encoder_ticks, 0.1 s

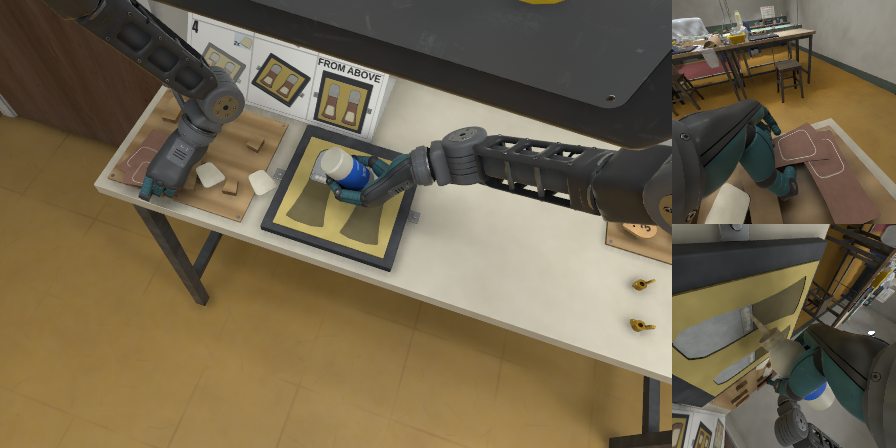R joints 4 16 -65 62 104 -47 133, 188 82 82, 26 94 -21, -88 14 -46, 12, tips 16 32 123, 21 58 123, 4 60 123, -12 63 121. L joints 8 40 -79 67 47 -75 -127, 81 407 10, 0 45 -89, 100 0 0, 36, tips 15 -11 112, 15 -82 113, 6 -43 74, -10 -40 66. Torso joints 665. Base. Camera -280 -44 793, 45 12 -88, 35 -93 5
2098,2234,1309,2750,3234,1514,3559,12,16,32,123,21,58,123,4,60,123,-12,63,121,2138,2506,1149,2816,2585,1198,607,36,15,-11,112,15,-82,113,6,-43,74,-10,-40,66,665,0,0,2048

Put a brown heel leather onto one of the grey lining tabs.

2097,2249,1304,2781,3226,1520,3581,0,17,42,120,20,52,122,4,60,123,-13,62,121,2138,2506,1149,2816,2585,1198,608,36,15,-11,112,15,-82,113,6,-43,74,-10,-40,66,665,0,0,2048
